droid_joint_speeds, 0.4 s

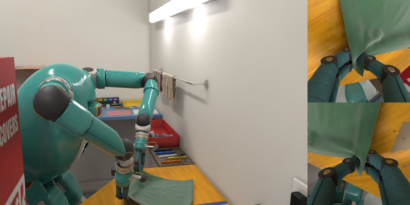R joints 67 97 -82 126 -79 38 -47, 322 -280 738, -4 43 -90, -20 -89 -41, 0, tips 0 -5 146, 12 4 147, -12 3 147. L joints 107 38 -106 111 -102 31 1, 354 -67 736, -10 -47 -88, -11 -87 47, 0, tips 0 7 147, 12 -3 148, -12 -3 147. Torso joints 414. Base. Camera 450 -1302 1276, -2 98 -18, 100 2 0

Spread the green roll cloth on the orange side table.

[-0.06, -0.05, -0.03, -0.01, -0.01, 0.02, 0.00, 1.00, 0.000, 0.000, 0.000, 0.000, 0.000, 0.000, 0.000, 0.000, 0.000, -0.10, -0.01, -0.02, -0.01, 0.07, -0.06, -0.09, 1.00, 0.000, 0.000, 0.000, 0.000, 0.000, 0.000, 0.000, 0.000, 0.000, 0.000, 0.000, 0.000, 0.000]
